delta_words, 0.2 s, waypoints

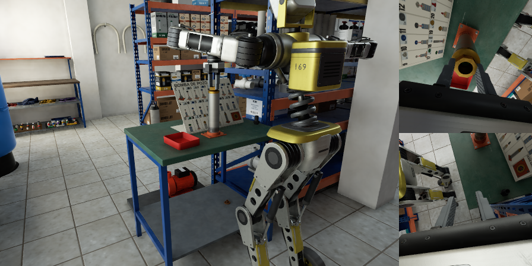R 442 132 1392, -51 82 -26, -45 0 89, 40. L 70 168 1332, 0 100 0, 63 0 -78, 39. Base. Camera 426, -1 30 95, 100 2 0

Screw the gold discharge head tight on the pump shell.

R right 0 L right 0 cw 29 close 4 B500500500
